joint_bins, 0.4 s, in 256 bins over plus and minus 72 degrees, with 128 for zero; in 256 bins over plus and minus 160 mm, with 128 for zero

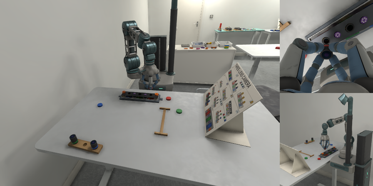R joints 74 -115 -3 120 0 63 -152, 329 36 114, 0 0 -100, -97 -23 0, 24, tips 0 -21 156, 21 0 156, 0 22 157, -21 0 156. Torso joints 579. Base. Camera 1165 189 568, -82 -23 -52, -23 97 -7

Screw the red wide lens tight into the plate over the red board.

127 129 130 132 128 122 118 14 128 128 128 127 128 127 128 128 128 128 128 128 128 128 128 128
